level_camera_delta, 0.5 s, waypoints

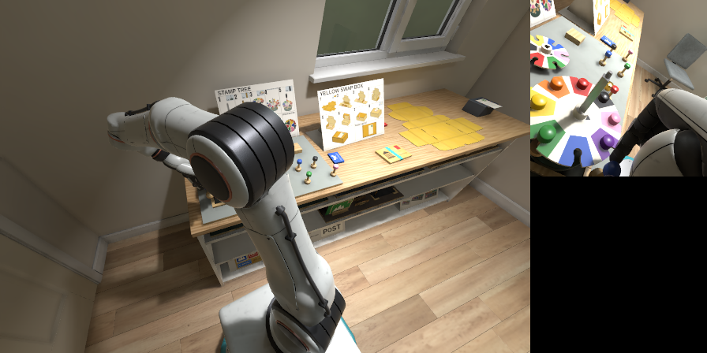R -205 541 479, 1 100 0, 98 -1 21, 7, tips 22 45 176, 23 84 178, 9 64 89, -14 60 80, -31 59 73. Camera 688, 0 72 69, 100 0 0

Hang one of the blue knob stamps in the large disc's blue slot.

R469501528500500502493t501518495i502484494m500499501r500500500l501500500
